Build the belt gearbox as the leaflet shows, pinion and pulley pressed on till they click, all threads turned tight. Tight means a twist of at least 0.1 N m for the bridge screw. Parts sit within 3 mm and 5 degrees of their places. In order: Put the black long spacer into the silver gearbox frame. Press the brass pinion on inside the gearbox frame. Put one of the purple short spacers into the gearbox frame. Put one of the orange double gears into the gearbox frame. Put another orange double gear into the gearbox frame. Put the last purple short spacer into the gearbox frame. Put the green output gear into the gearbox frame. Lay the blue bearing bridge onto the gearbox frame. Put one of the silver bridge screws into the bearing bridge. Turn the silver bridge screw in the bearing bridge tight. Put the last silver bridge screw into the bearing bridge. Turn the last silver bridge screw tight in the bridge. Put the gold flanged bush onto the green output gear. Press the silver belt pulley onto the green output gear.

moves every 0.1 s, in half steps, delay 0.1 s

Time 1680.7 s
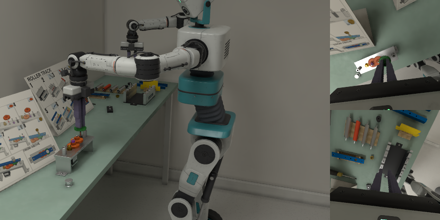C520 R455642802500600500600500494020e527569822 L421653607500600500548500588009e488581573

L501516503500504500500
L500514500
hold
hold
hold
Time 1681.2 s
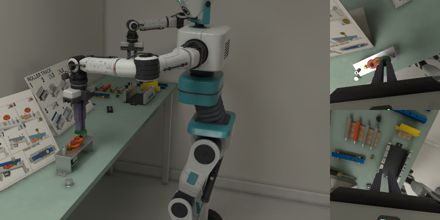C520 R455642802500600500600500494020e527569822 L422656607500600500550500586009e488582573

L500506500
L500510500
L500508500
hold
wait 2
L500504500
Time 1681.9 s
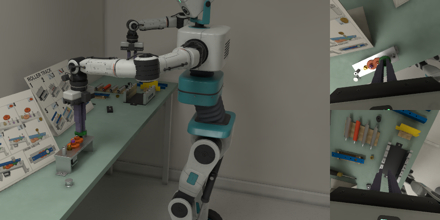C520 R455642802500600500600500494020e527569822 L422658607500600500550500586009e488582573

L500508500
L500506500
hold
hold
L500506500
L500510500
